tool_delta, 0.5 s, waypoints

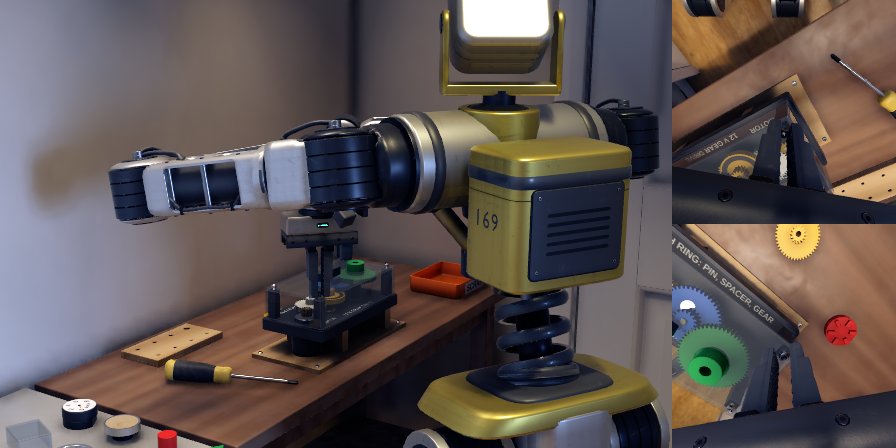R 13 473 1746, 0 100 0, -35 -1 93, 13. L -26 473 1526, 0 100 0, -97 0 -25, 8. Base. Camera 600, 0 24 97, 100 0 0

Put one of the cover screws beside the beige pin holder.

R500500500 L498500498500499364492 B500500500
